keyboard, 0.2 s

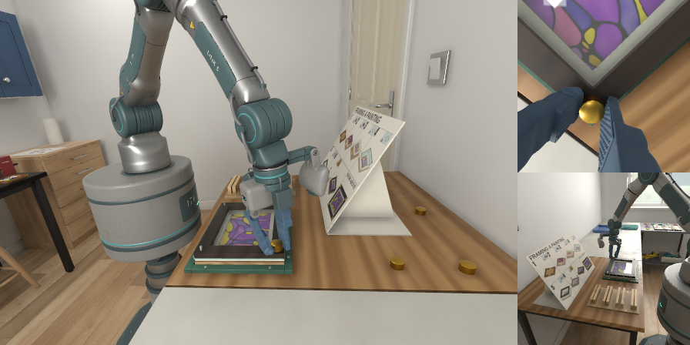R 23 304 435, 8 100 3, 91 -9 40, 24. Base. Camera 352, -3 32 95, 100 8 0

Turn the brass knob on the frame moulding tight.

> d2 s5 e25 x24
